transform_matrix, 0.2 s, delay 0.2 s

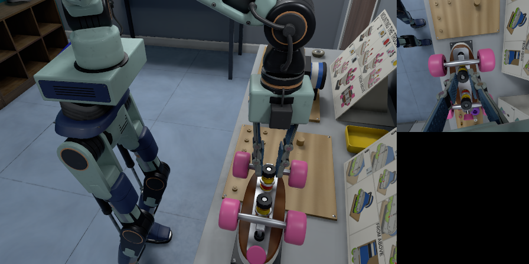R 501 -300 250, 0 0 -100, 100 6 0, 26. Base. Camera 462 -741 684, -17 76 -63, 98 18 -4
matrix: -0.062 0.998 0.003 0.501 0.998 0.062 -0.003 -0.300 -0.004 0.003 -1.000 0.250; gripper: 0.026
base: 0.000 0.000 0.000

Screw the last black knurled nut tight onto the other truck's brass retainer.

matrix: 0.711 0.703 0.002 0.502 0.703 -0.711 -0.005 -0.300 -0.002 0.005 -1.000 0.250; gripper: 0.000
